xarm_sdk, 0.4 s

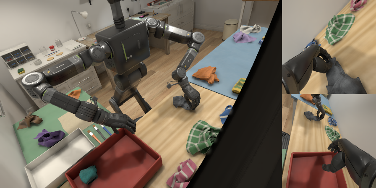R 355 -361 993, 3 4 -100, 53 85 5, 59, tips 15 10 124, 21 84 125, 4 84 125, -13 85 122, -27 87 110. L 433 91 838, 9 -1 -100, -98 17 -9, 0, tips 15 -42 121, 21 -58 124, 4 -57 124, -13 -55 122, -28 -57 109. Base. Camera 843 -561 1619, -63 44 -64, 68 72 -17
right.set_servo_cartesian([354.8, -360.6, 992.7, 176.9, 0.3, 147.8])
right.set_gripper_position(525)
right.move_thumb(15.0, 9.8, 124.2)
right.move_index(20.9, 84.0, 125.1)
right.move_middle(3.8, 84.2, 125.1)
right.move_ring(-12.9, 85.1, 121.7)
right.move_little(-27.3, 87.0, 109.5)
left.set_servo_cartesian([433.5, 90.7, 838.1, -174.6, 0.5, -99.7])
left.set_gripper_position(4)
left.move_thumb(15.4, -42.2, 121.5)
left.move_index(20.5, -58.1, 124.5)
left.move_middle(3.9, -57.2, 124.3)
left.move_ring(-12.8, -54.8, 122.0)
left.move_little(-27.8, -56.7, 109.3)
base.move(0.0, 0.0, 0.0)

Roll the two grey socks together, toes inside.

right.set_servo_cartesian([354.6, -360.8, 992.6, 176.9, 0.3, 147.8])
right.move_thumb(15.1, 9.5, 124.2)
right.move_index(20.9, 84.2, 125.1)
right.move_middle(3.8, 84.4, 125.1)
right.move_ring(-12.9, 85.2, 121.7)
right.move_little(-27.2, 86.9, 109.5)
left.set_servo_cartesian([428.9, 91.7, 862.5, -176.0, 0.2, -100.1])
left.set_gripper_position(0)
left.move_thumb(16.4, -46.6, 120.0)
left.move_index(20.3, -52.8, 122.6)
left.move_middle(4.1, -56.0, 123.7)
left.move_ring(-12.8, -53.8, 122.0)
left.move_little(-27.8, -55.7, 109.3)
base.move(-0.1, 0.0, 0.0)
